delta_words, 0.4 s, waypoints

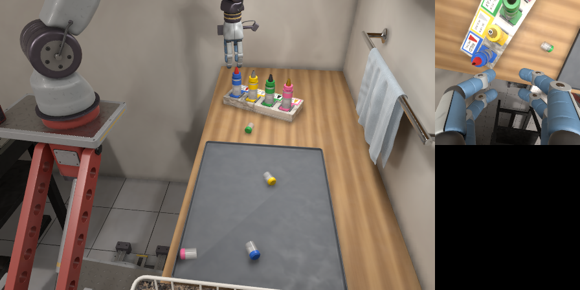R 50 525 1203, 3 100 1, 9 0 -100, 35, tips 18 -26 147, 18 26 146, -18 25 146, -18 -26 147. Base. Camera 739, -1 60 80, 100 1 0

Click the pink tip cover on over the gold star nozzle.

R left 28 down 32 near 145 tipnear 6 ccw 3 tipleft 7 open 1t500500500i500501500m500500500r500499500 B500500500
